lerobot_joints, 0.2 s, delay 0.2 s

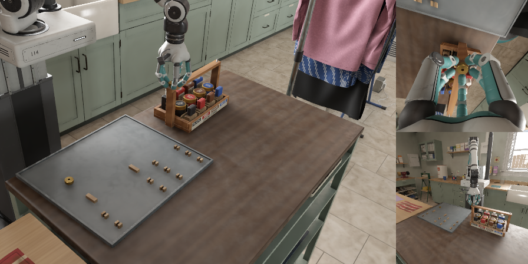R joints -27 28 109 0 43 -112, 511 230 1063, 0 0 -100, -75 66 0, 33, tips 0 -24 147, 23 -8 147, 14 20 147, -14 20 147, -23 -7 147. Torso joints 822. Base. Camera 1215 -725 1683, -43 70 -57, 82 57 9
{"j1.pos": -26.8, "j2.pos": 27.8, "j3.pos": 109.0, "j4.pos": 0.1, "j5.pos": 43.2, "j6.pos": -112.1, "grip.pos": 21, "thumb_x.pos": 0.0, "thumb_y.pos": -24.2, "thumb_z.pos": 146.7, "index_x.pos": 22.7, "index_y.pos": -7.7, "index_z.pos": 146.9, "middle_x.pos": 14.2, "middle_y.pos": 19.8, "middle_z.pos": 146.5, "ring_x.pos": -14.3, "ring_y.pos": 19.7, "ring_z.pos": 146.5, "little_x.pos": -22.8, "little_y.pos": -7.1, "little_z.pos": 146.7, "t1.pos": 821.9, "forward.pos": 0.0, "left.pos": 0.0, "turn_left.pos": 0.0}

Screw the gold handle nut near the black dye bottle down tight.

{"j1.pos": -26.8, "j2.pos": 27.7, "j3.pos": 109.2, "j4.pos": 0.1, "j5.pos": 42.9, "j6.pos": -159.6, "grip.pos": 14, "thumb_x.pos": 0.0, "thumb_y.pos": -18.9, "thumb_z.pos": 146.7, "index_x.pos": 17.4, "index_y.pos": -5.6, "index_z.pos": 147.0, "middle_x.pos": 11.1, "middle_y.pos": 15.7, "middle_z.pos": 146.6, "ring_x.pos": -11.3, "ring_y.pos": 15.7, "ring_z.pos": 146.5, "little_x.pos": -17.6, "little_y.pos": -6.0, "little_z.pos": 146.8, "t1.pos": 821.9, "forward.pos": 0.0, "left.pos": 0.0, "turn_left.pos": 0.0}
